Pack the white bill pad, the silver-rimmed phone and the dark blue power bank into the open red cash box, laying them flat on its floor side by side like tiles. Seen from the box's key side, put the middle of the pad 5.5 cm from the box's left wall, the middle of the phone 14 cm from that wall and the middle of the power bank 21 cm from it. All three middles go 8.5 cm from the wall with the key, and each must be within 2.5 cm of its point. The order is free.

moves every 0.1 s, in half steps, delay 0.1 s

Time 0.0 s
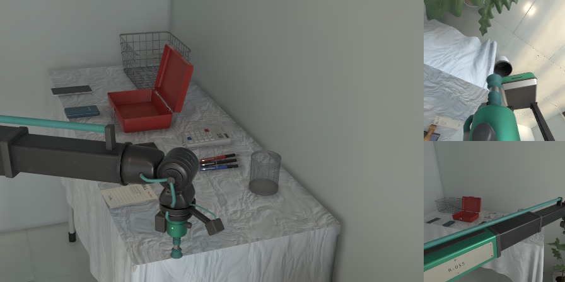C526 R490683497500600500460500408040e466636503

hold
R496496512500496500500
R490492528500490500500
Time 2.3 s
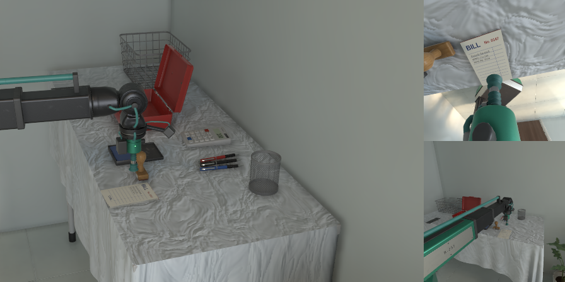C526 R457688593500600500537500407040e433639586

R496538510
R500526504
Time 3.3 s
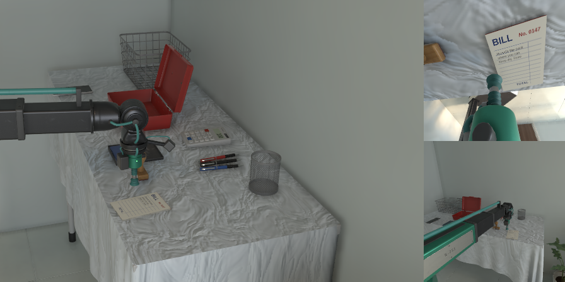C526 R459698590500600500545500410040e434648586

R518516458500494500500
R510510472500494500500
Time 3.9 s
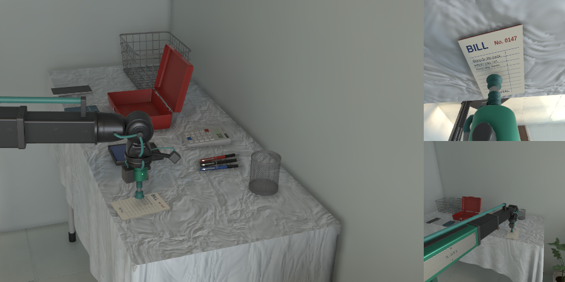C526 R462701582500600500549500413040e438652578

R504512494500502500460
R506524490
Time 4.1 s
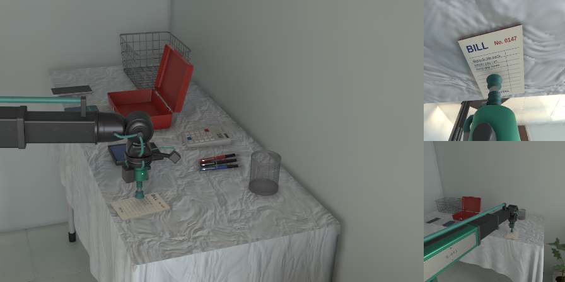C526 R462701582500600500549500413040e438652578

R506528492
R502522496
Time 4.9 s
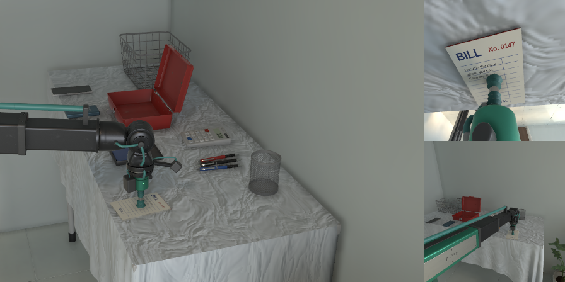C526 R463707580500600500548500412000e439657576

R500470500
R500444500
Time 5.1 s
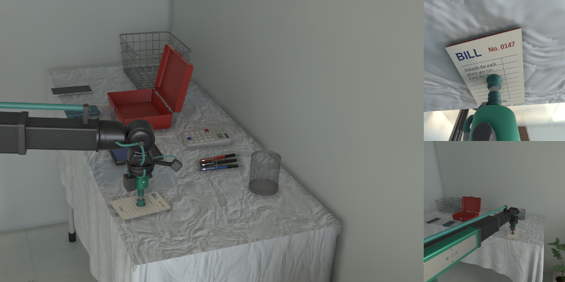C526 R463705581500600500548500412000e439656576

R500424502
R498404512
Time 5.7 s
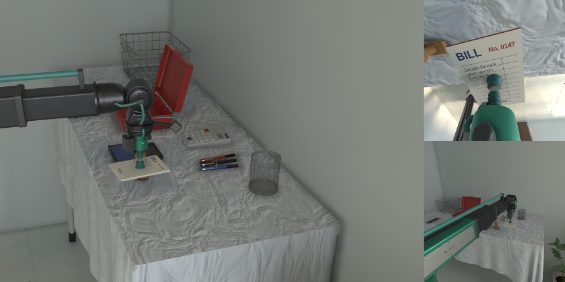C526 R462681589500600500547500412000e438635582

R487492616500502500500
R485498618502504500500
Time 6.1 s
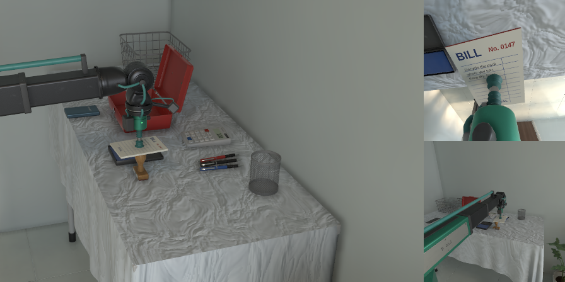C526 R459679613500600500545500411000e436632602

R485500616500502500500
R485500620500504500500
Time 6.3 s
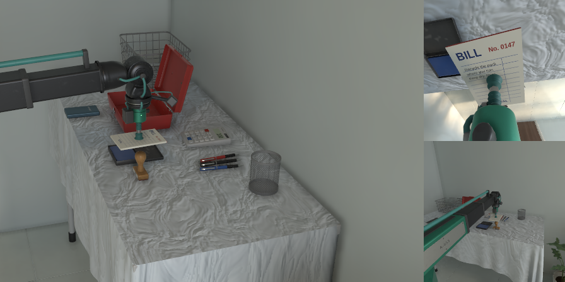C526 R457679625500600499544499410000e435632613

R485500620
R485500616502502500500
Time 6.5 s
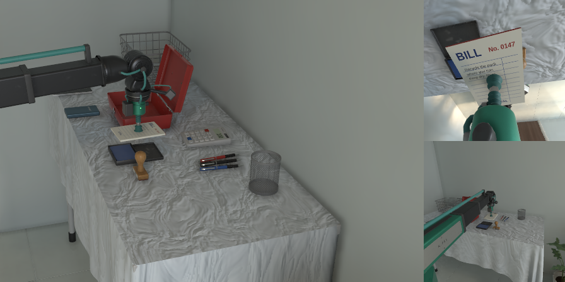C526 R456679638500600499543499410000e433632624

R485500616502502500500
R485500620500504500500
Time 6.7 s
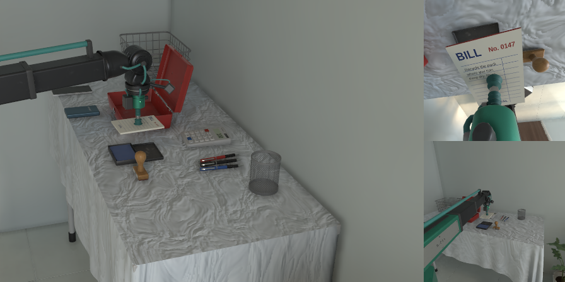C526 R454679650500600500542500409000e433632635

R487500618
R485500616502502500500
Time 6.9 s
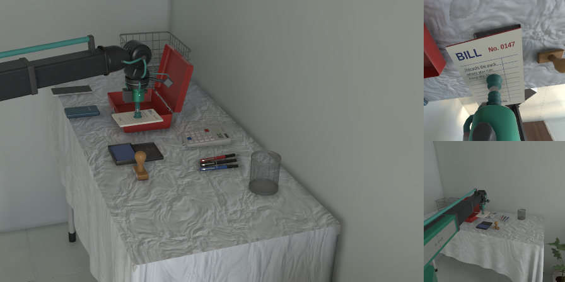C526 R452679662500600499541499409000e431632646

R485500616502502500500
R485500616500504500500
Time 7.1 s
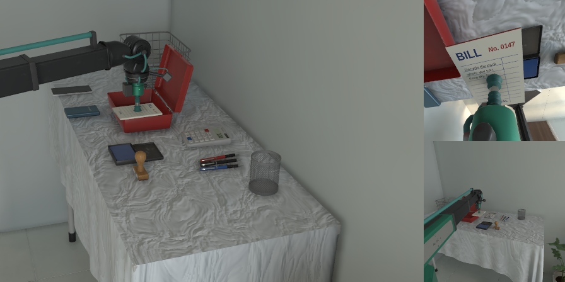C526 R451679675500600500541500409000e431632658

R485500618
R485500616500502500500
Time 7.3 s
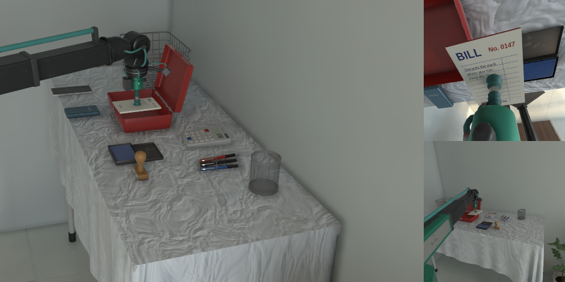C526 R449679687500600499539499408000e430632669

R485500616502502500500
R485500620502504500500
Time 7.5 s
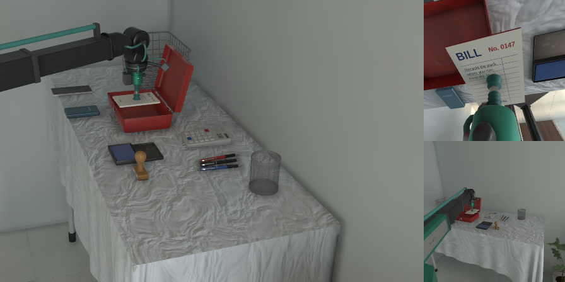C526 R447679699500600499539499408000e429632680

R485500618
R485498618500502500500
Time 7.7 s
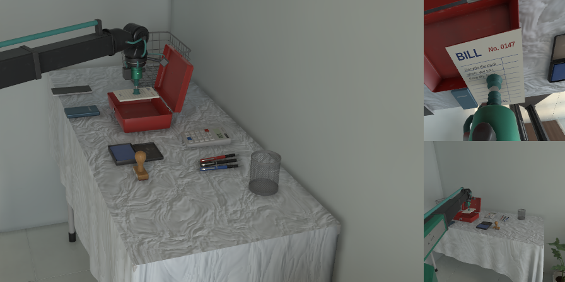C526 R446679711500600500538500407000e428632691

R487500612500502500500
R487506602
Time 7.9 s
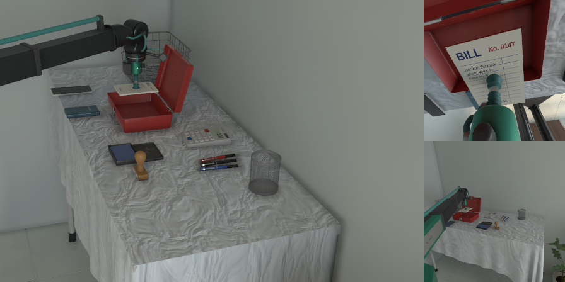C526 R444679724500600500537500407000e427632703

R489514588500502500500
R492522562
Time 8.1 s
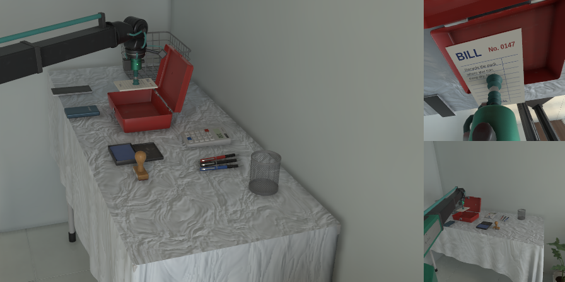C526 R443680734500600500537500407000e426633713

R496528540
R498526522
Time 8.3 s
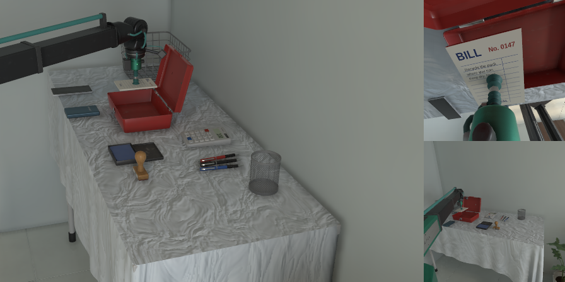C526 R442683740500600499536499407000e426635720

R500518508
hold
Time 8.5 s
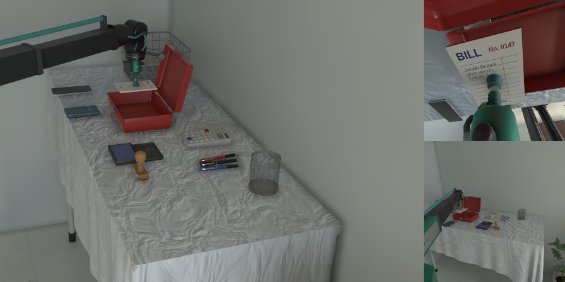C526 R442685742500600500536499407000e425637723

R500504498
hold
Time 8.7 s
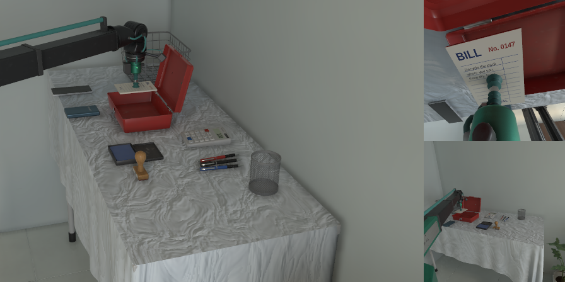C526 R442686742500600500536500407000e425638723

hold
R496518502
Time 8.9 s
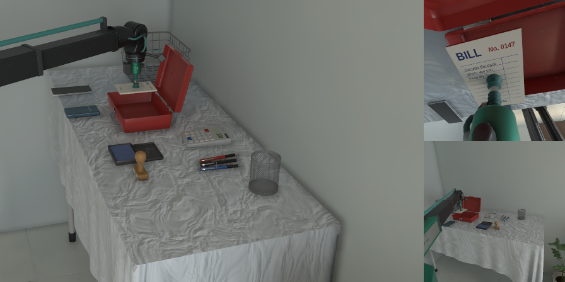C526 R442686742500600500536500407000e425638723

R492538504
R492556506500502500500
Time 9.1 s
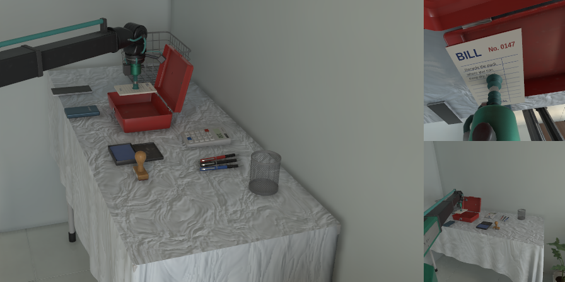C526 R441689742500600500536500407000e425640723

R494560504
R496558502
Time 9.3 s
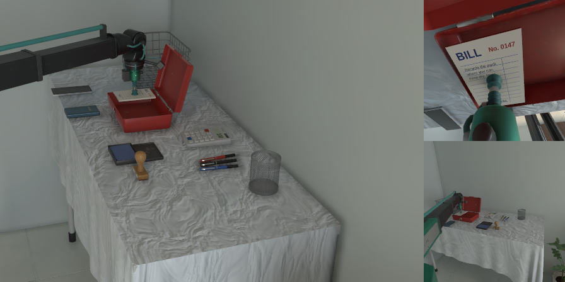C526 R441694742500600500535500406000e424645724

R498550500
R500534500
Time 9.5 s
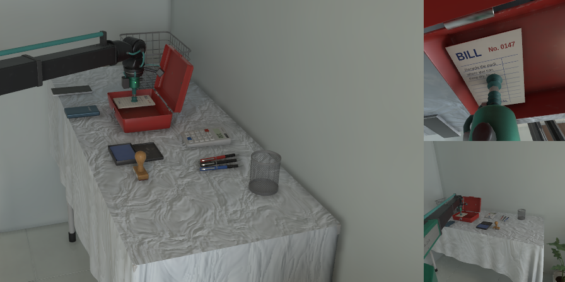C526 R440701743500600500535499406000e424650724

R500524500
R500514500
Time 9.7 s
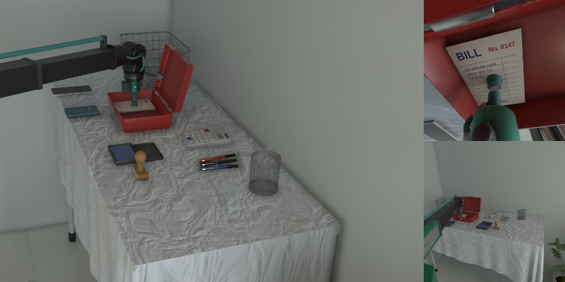C526 R440704743500600500535500406000e424654724

R500508500
R500504500
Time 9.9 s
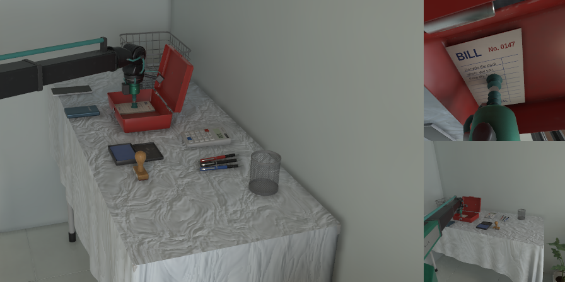C526 R440705743500600500535500406000e424656724

hold
hold
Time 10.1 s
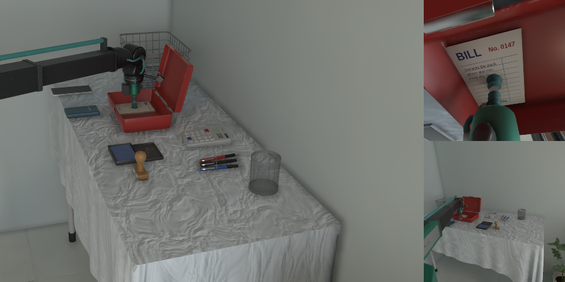C526 R440706743500600500535500406000e424656724

R500502500500500500530
hold
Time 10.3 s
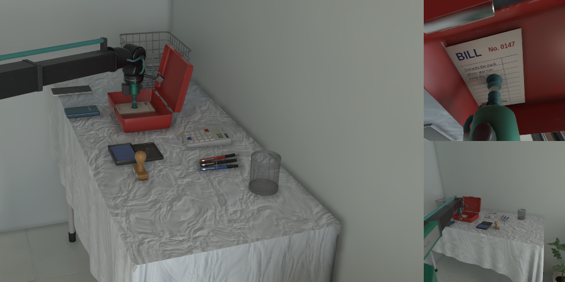C526 R440706743500600500535500406000e424656724

hold
hold
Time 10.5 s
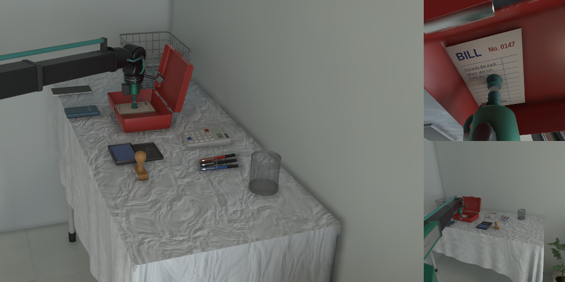C526 R440706743500600500535500406040e424656724

hold
hold
